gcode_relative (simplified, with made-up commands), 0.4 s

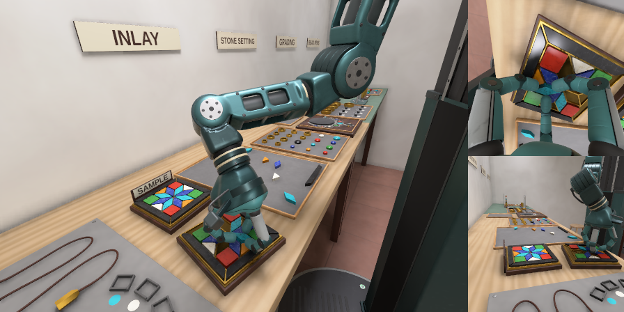R 314 219 24, -2 0 -100, 79 -62 -1, 25, tips 0 -22 136, 17 10 136, -18 11 137. Base. Camera 226 534 352, 27 -87 -41, -96 -27 -5

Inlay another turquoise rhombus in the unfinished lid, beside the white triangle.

G91 G1 X0.0 Y0.0 Z0.0 A0.0 B0.0 C0.0 S37.0
M100 (thumb) 0.0 -4.7 -0.1
M100 (index) 3.3 2.2 -0.1
M100 (middle) -2.4 2.2 0.0
